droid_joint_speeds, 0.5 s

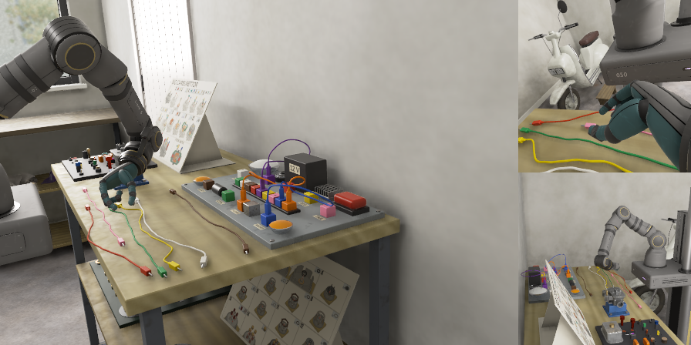R joints 18 51 39 108 -45 101 -102, 323 -54 70, -1 -85 -52, -99 8 -11, 13, tips 13 22 105, 13 57 105, 5 37 63. Torso joints 579. Base. Camera 135 -1035 378, 45 85 -26, 88 -48 -6

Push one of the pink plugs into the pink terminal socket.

[-0.12, 0.18, -0.09, 0.03, -0.14, -0.01, 0.00, 0.84, 0.000, 0.000, 0.000, 0.000, 0.000, 0.000, 0.000, 0.000, 0.000, 0.000, 0.000, 0.000, 0.000]
